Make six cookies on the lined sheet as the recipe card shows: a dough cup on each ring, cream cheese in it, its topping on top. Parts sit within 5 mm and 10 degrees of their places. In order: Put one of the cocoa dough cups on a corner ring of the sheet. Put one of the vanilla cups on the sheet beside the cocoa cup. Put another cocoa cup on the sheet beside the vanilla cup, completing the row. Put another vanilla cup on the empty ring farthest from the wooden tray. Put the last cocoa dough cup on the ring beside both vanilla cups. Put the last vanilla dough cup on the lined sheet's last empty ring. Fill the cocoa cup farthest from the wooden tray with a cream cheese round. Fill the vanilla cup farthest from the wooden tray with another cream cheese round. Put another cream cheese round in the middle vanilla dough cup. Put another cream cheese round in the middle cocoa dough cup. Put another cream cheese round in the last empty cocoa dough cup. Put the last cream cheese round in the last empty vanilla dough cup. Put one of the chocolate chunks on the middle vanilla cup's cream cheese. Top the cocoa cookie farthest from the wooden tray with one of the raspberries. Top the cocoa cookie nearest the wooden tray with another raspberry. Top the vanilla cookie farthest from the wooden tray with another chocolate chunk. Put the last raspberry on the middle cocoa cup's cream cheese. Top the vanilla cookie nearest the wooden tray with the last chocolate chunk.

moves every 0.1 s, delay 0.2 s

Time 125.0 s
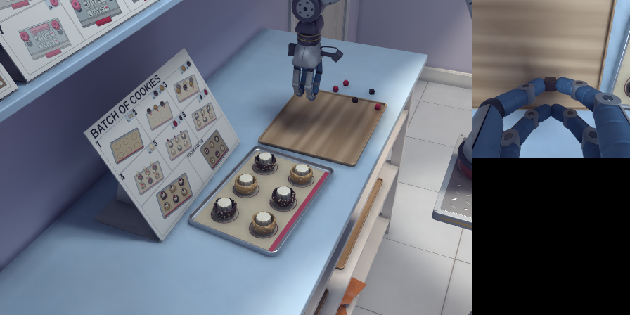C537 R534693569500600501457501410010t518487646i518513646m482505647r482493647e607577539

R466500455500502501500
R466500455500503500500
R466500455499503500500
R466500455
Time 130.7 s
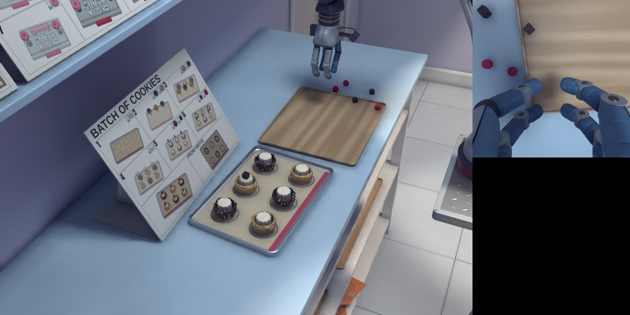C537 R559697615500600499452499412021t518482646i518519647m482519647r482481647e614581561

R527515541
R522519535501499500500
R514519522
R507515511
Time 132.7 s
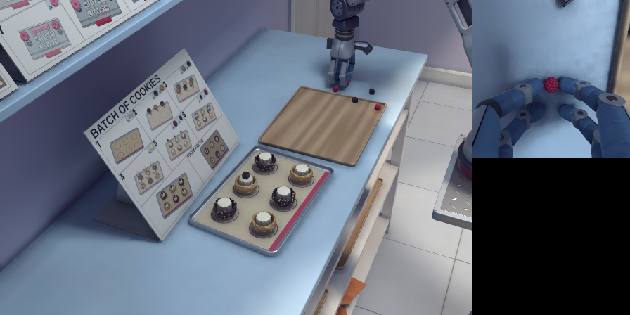C537 R573720637500600500453500412016t518485647i518516647m482515646r482486646e612592580

Rt500502499i500497498m500499499r500502499
R500500500i500496499
R500494500i500497500m500501500
R500485500r500499500
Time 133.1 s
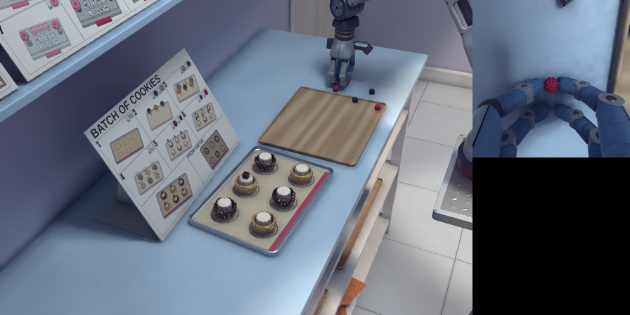C537 R573720637500600500453500412015t518485647i518516647m482512646r482490646e612592580

R499471498500501500500i500497499
R497460495
R492452487500502500500
R486452479499503500500
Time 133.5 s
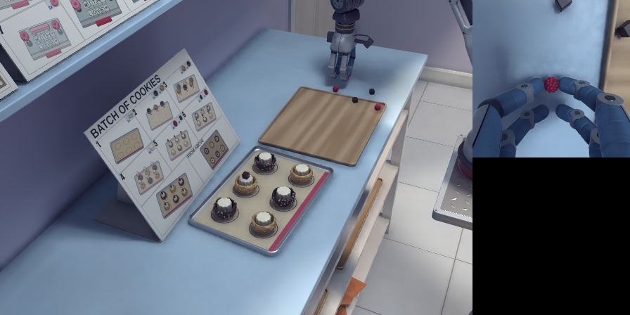C537 R572710636500600500452500412015t518485647i518516647m482513646r482489646e614588575

R479461467499504500500
R474474459500504500500
R470487453500504500500
R469494452499504500500
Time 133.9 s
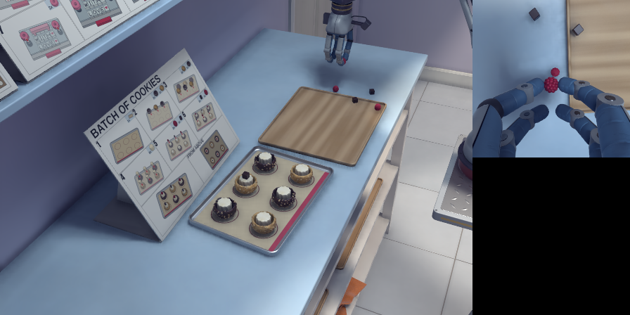C537 R564694624500600500448500415015t518485647i518516647m482513646r482489646e616581563

R468499451499505500500
R468500450500505500500
R468500450500505500500
R469500451499504500500
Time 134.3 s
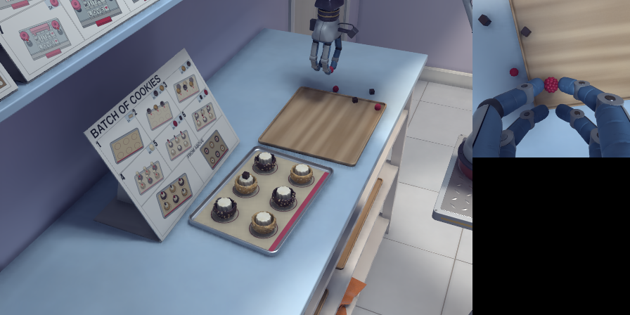C537 R552693604500600501443501418015t518485647i518516647m482513646r482489646e613578553

R469500451499504501500
R468500451499505501500
R468499451499505501500
R468500451499505500500
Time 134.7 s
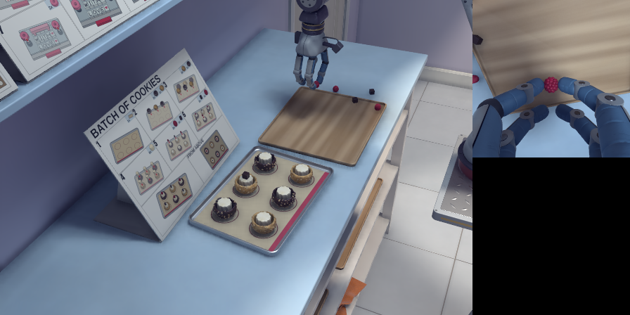C537 R539693584500600500437500422015t518485647i518516647m482513646r482489646e609578546

R468500451500505500500
R468501451500505500500
R469500451499504501500
R469500450499504501500
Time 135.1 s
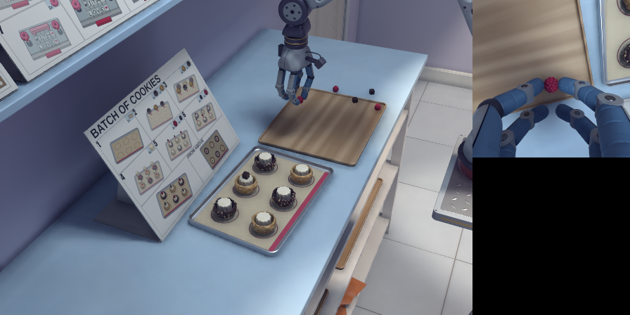C537 R526693564500600501432501427015t518485647i518516647m482513646r482489646e602579539

R468499450499505500500
R468501451499505500500
R468500451499505500500
R469500451500504501500
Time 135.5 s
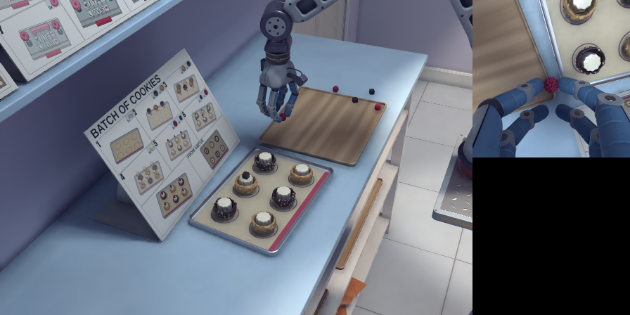C537 R513693544500600500427500431015t518485647i518516647m482513646r482489646e595583531

R468500450500504501500
R469500451499504500500
R468501451499505500500
R469501451500504500500
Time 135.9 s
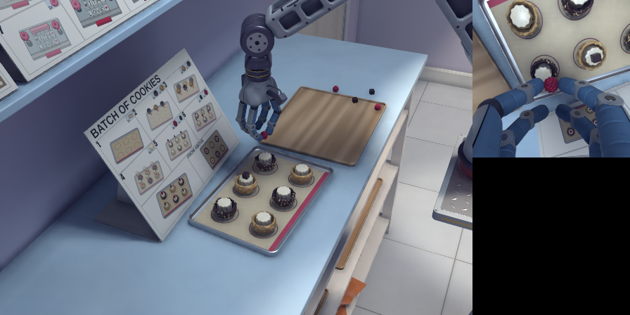C537 R501693524500600500423500436015t518485647i518516647m482513646r482489646e586588523

R469502450500504501500
R469504451499504501500
R470507455499504501500
R474510460500503500500
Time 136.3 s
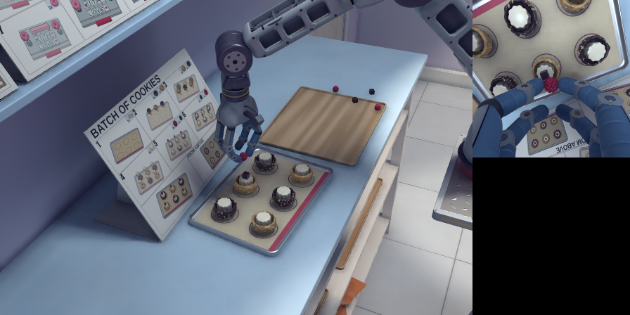C537 R488693504500600500420500441015t518485647i518516647m482513646r482489646e576597514

R482511472500502500500
R490510484
R496506495
hold
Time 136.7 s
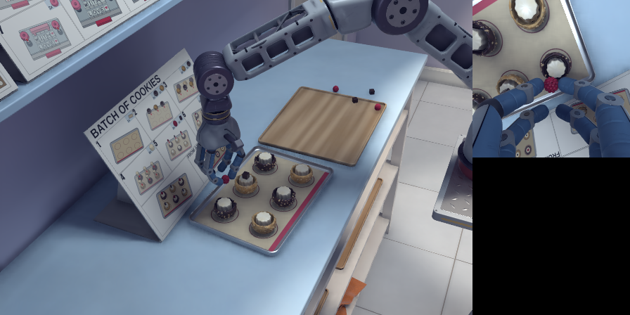C537 R480698492500600500418501443015t518485647i518516647m482513646r482489646e569606508

hold
R500500500
hold
R500505500
R499512500
R499520500
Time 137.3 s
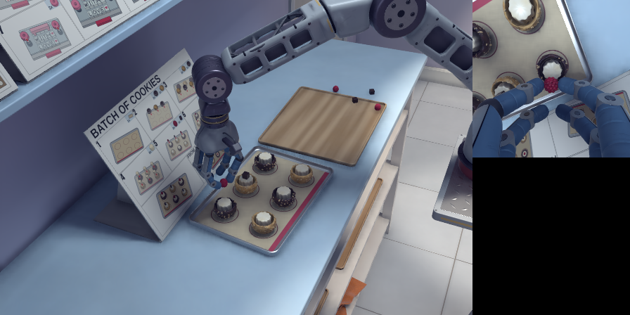C537 R480698492500600500418500443015t518485647i518516647m482513646r482489646e569606508

R499525500
R500523500t500501500i500498500
R500517500t500501500i500499500
R500509500t500499500i500501500m500501500r500499500
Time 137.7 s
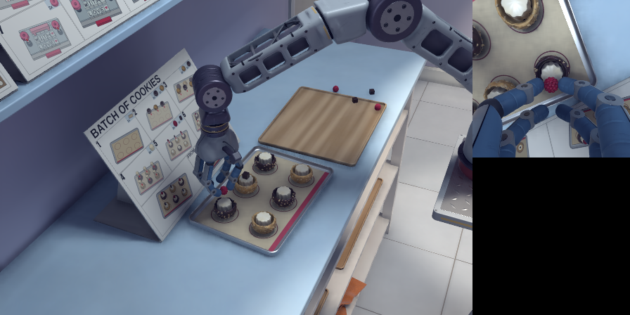C537 R480706492500600500418500443015t518485647i518516647m482513646r482489646e566609508

R500505500
Rt500498500i500501500m500502500r500498500
Ri500502500m500502500r500498500
Rt500497500i500503500m500503500r500497500
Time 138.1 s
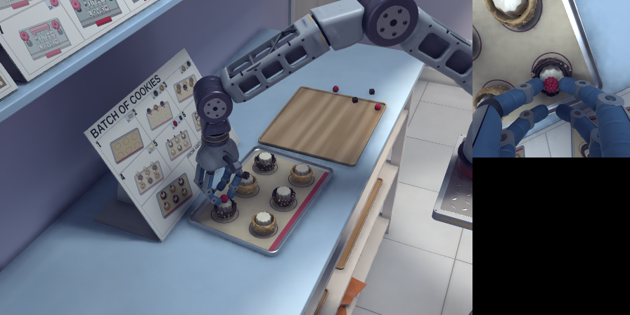C537 R480710492500600500418500443018t518483647i518517647m482513646r482488646e566610508

Rt500499499i500502499m500504500r500495500
R500497500
R500491500r500497501
R502481503i500499500r500498501
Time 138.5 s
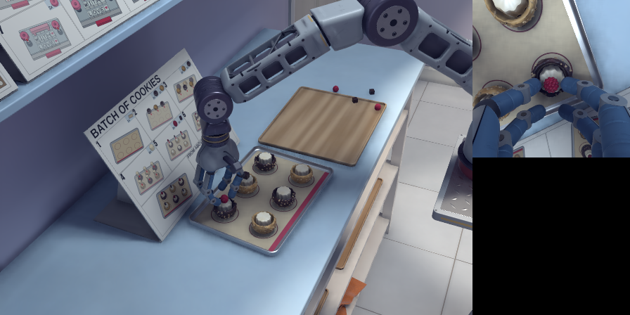C537 R480710492500600500418500443022t518481646i518519647m482517646r482483646e566610508

R506472509500501500500
R514471521500502500500
R522477535500503500500
R527486545500504500500
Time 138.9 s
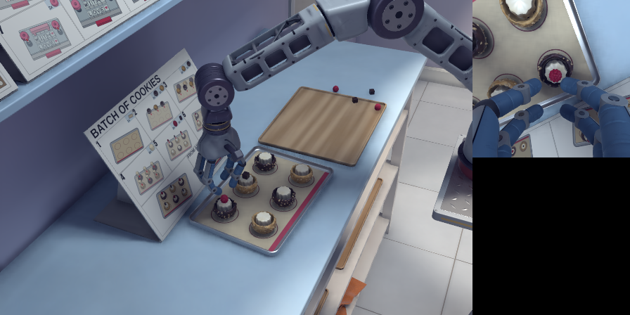C537 R482700496500600500417500444021t518482646i518519647m482518646r482482647e570604510

R530493548500505500500
R531497549500505499500
R531499549500504499500
R531500549500504500500
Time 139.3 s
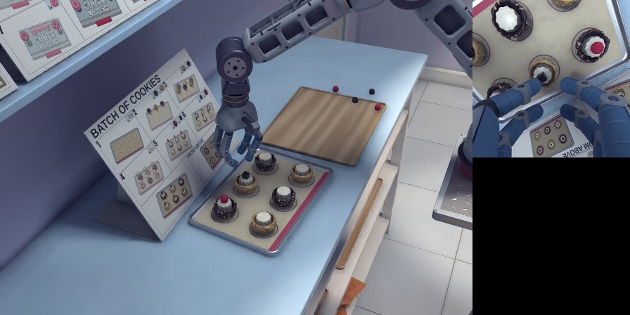C537 R494696514500600500414500449021t518482646i518518647m482518646r482482647e580593519

R531500549501505500500
R531500549501505500500
R530500548500505499500
R531500549500505499500
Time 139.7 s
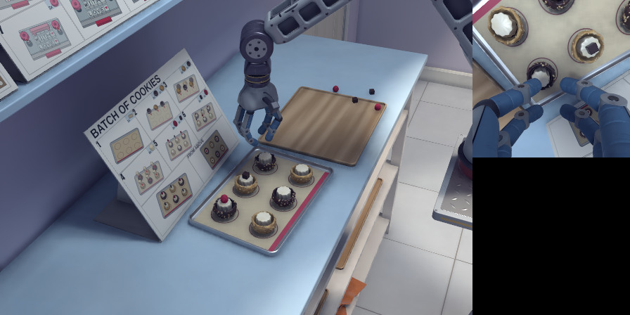C537 R506697534499600500411499455021t518482646i518518647m482518646r482482647e589586528

R530500549500505500500
R531500549501505500500
R531500549501506499500
R531500549501506499500
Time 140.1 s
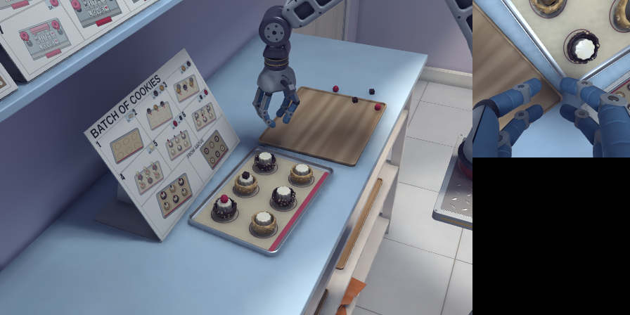C537 R519696554499600499408499461021t518482646i518518647m482518646r482482647e597582536

R530500549500505500500
R531500548500505500500
R530500549500505500500
R531500549501505499500
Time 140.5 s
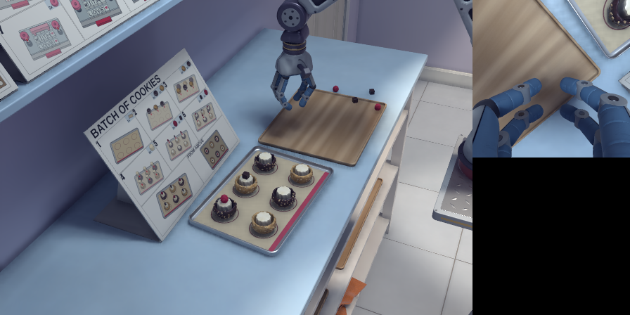C537 R531697574500600499405499468021t518482646i518518647m482518646r482482647e603580543

R531500549501505499500
R531500548501505500500
R530500549501505500500
R530501549500505500500
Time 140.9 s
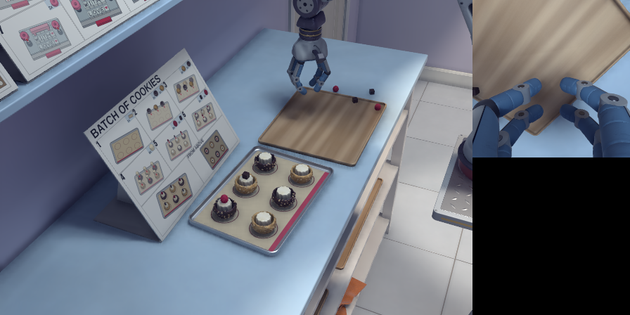C537 R544696593500600500403500475021t518482646i518518647m482518646r482482647e609579551

R531503549500505499500
R531504548501505499500
R530507548501504499500
R528511545501504500500
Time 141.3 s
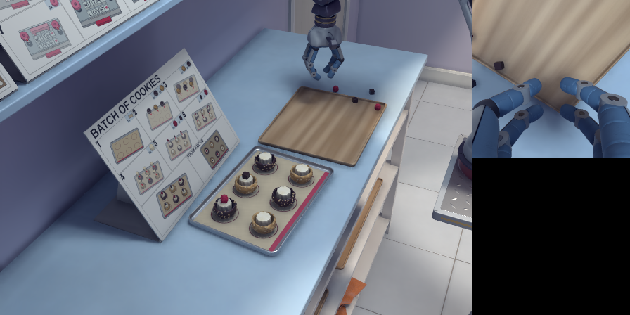C537 R556697613500600499402500482021t518482646i518518647m482518646r482482647e612581559

R525517541500504500500
R519520530
R511518517501502500500
R504512505501501500500
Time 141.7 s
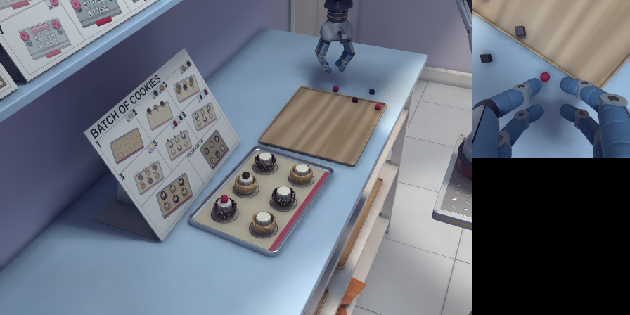C537 R566704630500600499401500487021t518482646i518518647m482518646r482482647e614585570

R501506501
hold
hold
hold
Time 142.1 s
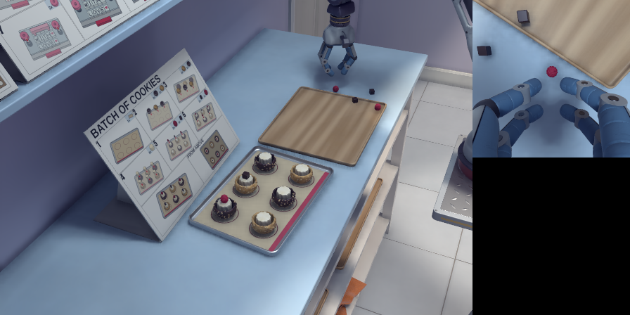C537 R567707631500600500401500488021t518482646i518518647m482518646r482482647e613586571

R499505500
R499511500
R499520499
R499524499
R499525500
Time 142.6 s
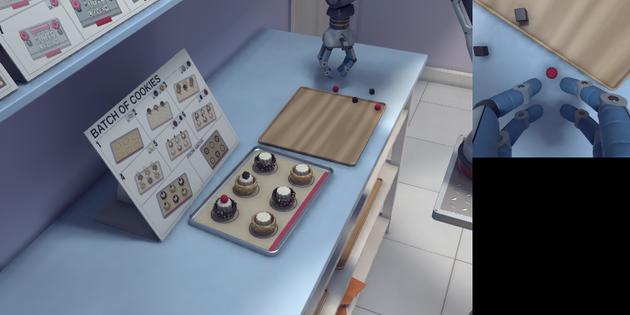C537 R567711631500600500401500488021t518482646i518518647m482518646r482482647e612588573

R500520501
R500514500
R500509500i500498500m500499501r500502500
R500504500t500504501i500495500m500496501r500505500
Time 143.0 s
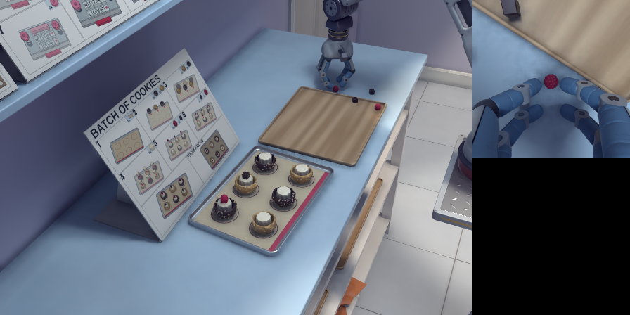C537 R567719631500600500401500488021t518482646i518518647m482518646r482482647e609591577

R500503500i500495500m500495500r500505500
Rt500504500i500495500m500494500r500505500
Rt500502499i500498499m500498499r500501499
Ri500498499m500499499r500501499
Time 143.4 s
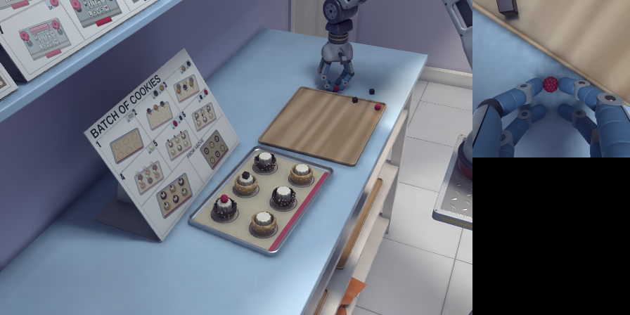C537 R567720631500600500401500488016t518484647i518515647m482514647r482486647e609592577

R500499500
R500494500
R500486500
R499472498
R497459495
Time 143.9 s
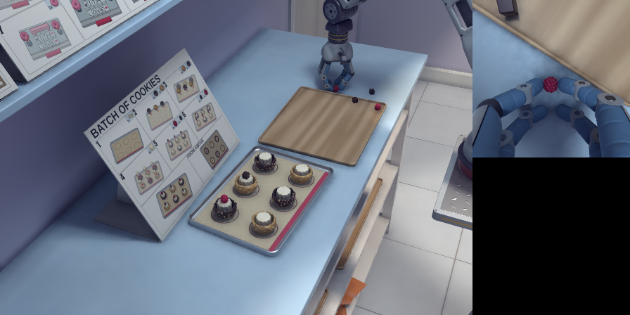C537 R567719631500600500401500488016t518484647i518516647m482513646r482487646e610591576

R492451488
R487452479
R480462467
R475474459
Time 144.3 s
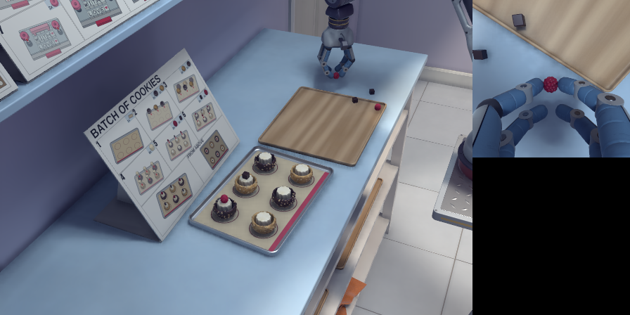C537 R565703628500600500401500488016t518484647i518516647m482513646r482487646e614583566

R471486453
R470493451
R469499450499501500500
R469500451
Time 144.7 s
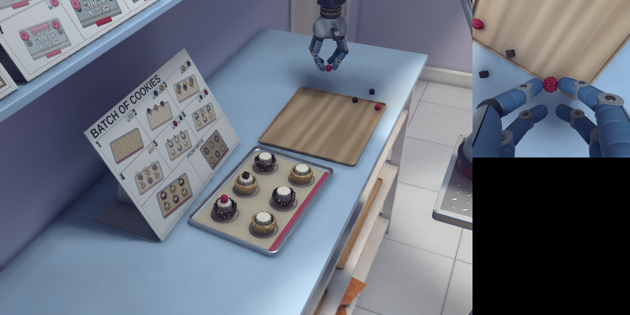C537 R554693611500600500401500488016t518484647i518516647m482513646r482487646e613579555

R469501451
R469500450
R469500450
R469500451
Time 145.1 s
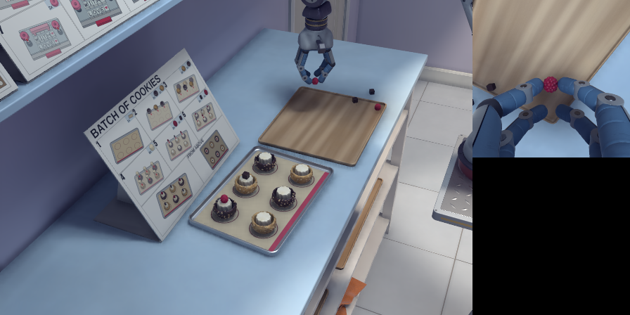C537 R542693591500600500401500489016t518484647i518516647m482513646r482487646e609578547

R469500451
R469500450
R470501450
R470502451
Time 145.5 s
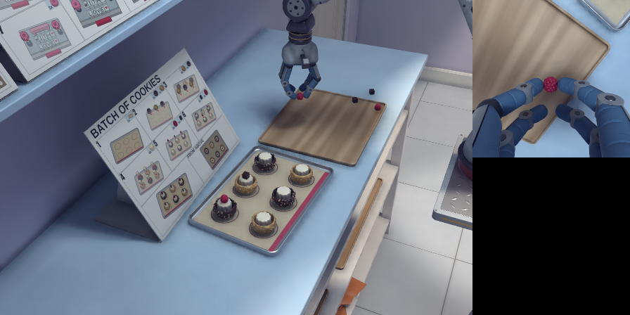C537 R530693571500600500401500489016t518484647i518516647m482513646r482487646e603579540

R470502451
R469504451
R471506454500501501500
R475509460
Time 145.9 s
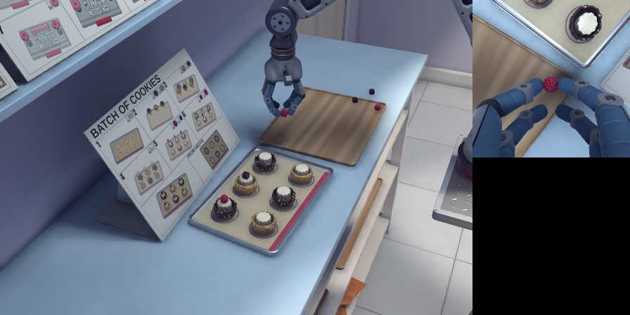C537 R517693551501600500401501489016t518484647i518516647m482513646r482487646e596582533

R483510472
R490511484499500500500
R496507494
hold
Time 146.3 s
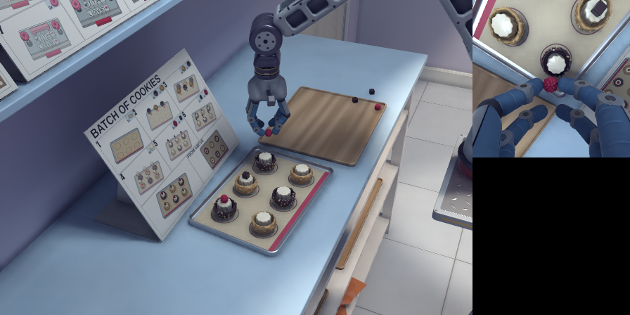C537 R509697536500600501401500490016t518484647i518516647m482513646r482487646e589586528

hold
hold
hold
R499507500
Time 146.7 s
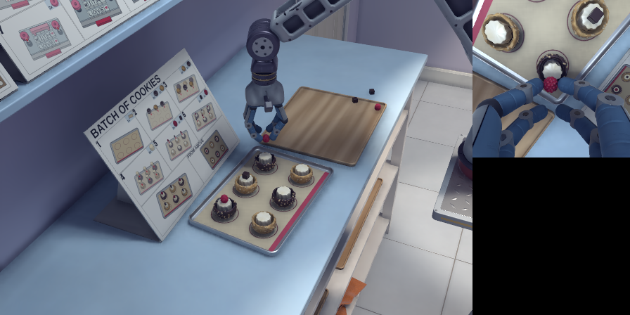C537 R508698535500600500401500490016t518484647i518516647m482513646r482487646e589586528

R498516500
R499524500
R500525501
R500521501t500501500i500499500
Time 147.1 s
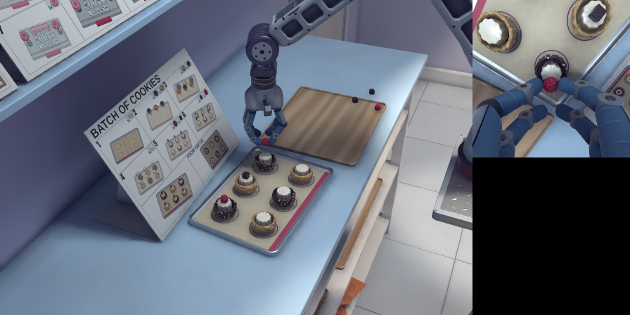C537 R507704535500600500401500490016t518484647i518516647m482513646r482487646e586588529

R500513500t500499500i500501500
R500507499m500501500r500499500
Rt500499500i500501500m500502500r500498500
Rt500499500i500501500m500502500
